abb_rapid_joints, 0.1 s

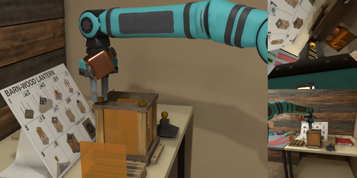R joints 12 8 85 0 86 -160, 730 -144 208, 0 0 -100, -54 -84 0, 23. Camera 160 847 518, 40 -88 -24, -91 -41 -2
MoveAbsJ [12.1,8.3,85.0,0.0,86.4,-159.6], vmax, fine, tool0;
g_MoveTo 23.0;

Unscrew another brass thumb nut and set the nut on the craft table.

MoveAbsJ [12.2,8.3,85.0,0.0,86.6,-160.0], vmax, fine, tool0;
g_MoveTo 13.0;
